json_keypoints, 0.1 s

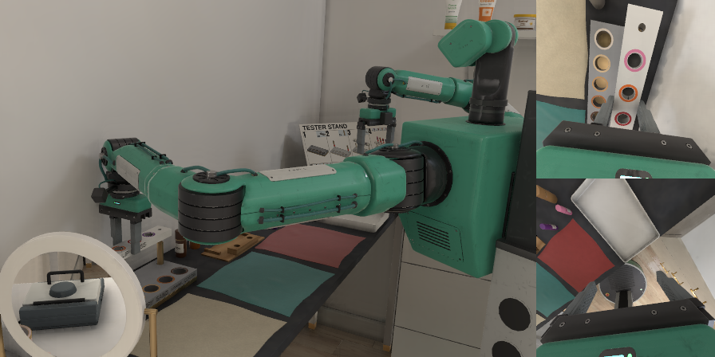R 486 -122 266, 0 0 -100, 0 -100 0, 110. L 460 668 118, 0 1 -100, 88 48 0, 42. Base. Camera -581 1009 567, 79 -55 -26, -56 -83 3
{"right": {"points": [486.0, -122.0, 386.1, 485.7, -57.1, 266.0, 485.7, -187.1, 266.1]}, "left": {"points": [460.4, 666.3, 238.0, 486.9, 682.4, 118.1, 432.8, 652.8, 118.0]}, "base": [0.0, 0.0, 0.000]}

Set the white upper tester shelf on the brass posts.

{"right": {"points": [485.8, -122.4, 386.0, 485.7, -57.3, 266.1, 485.6, -187.3, 266.0]}, "left": {"points": [459.9, 666.7, 234.5, 482.2, 680.4, 114.6, 436.8, 655.6, 114.5]}}
